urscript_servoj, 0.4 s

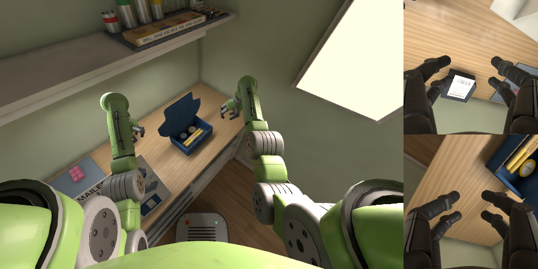R joints 1 27 54 18 47 -109 -54, 682 -159 1032, 17 20 -96, 1 98 21, 32, tips 19 -24 146, 18 24 147, -18 24 147, -18 -24 146. L joints 17 -14 85 44 51 -146 17, 487 354 1056, 0 12 -99, -93 36 4, 60, tips 19 38 146, 18 -38 146, -18 -38 147, -18 38 147. Torso joints 816. Base. Head 0 55. Camera 107 0 1652, 57 0 -82, 0 -100 0
servoj([0.0243, 0.4789, 0.9436, 0.3068, 0.8178, -1.8939, -0.9411]) # right
rq_move(190) # right
set_thumb([0.019, -0.024, 0.146]) # right
set_index([0.018, 0.024, 0.147]) # right
set_middle([-0.018, 0.024, 0.147]) # right
set_ring([-0.018, -0.024, 0.146]) # right
servoj([0.3027, -0.2493, 1.4769, 0.7606, 0.8938, -2.5405, 0.2991]) # left
rq_move(134) # left
set_thumb([0.019, 0.038, 0.146]) # left
set_index([0.018, -0.038, 0.146]) # left
set_middle([-0.018, -0.038, 0.147]) # left
set_ring([-0.018, 0.038, 0.147]) # left
set_torso([0.816])
set_base([0.000, 0.000, 0.0000])
set_head([-0.0005, 0.9616])

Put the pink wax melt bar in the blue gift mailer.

servoj([0.0241, 0.4802, 0.9421, 0.3061, 0.8175, -1.8940, -0.9409]) # right
set_thumb([0.019, -0.024, 0.147]) # right
set_ring([-0.018, -0.023, 0.147]) # right
servoj([0.5266, -0.0272, 1.2696, 0.7448, 0.8632, -2.4582, -0.0740]) # left
rq_move(133) # left
set_ring([-0.018, 0.039, 0.147]) # left
set_base([0.000, 0.000, 0.0001])
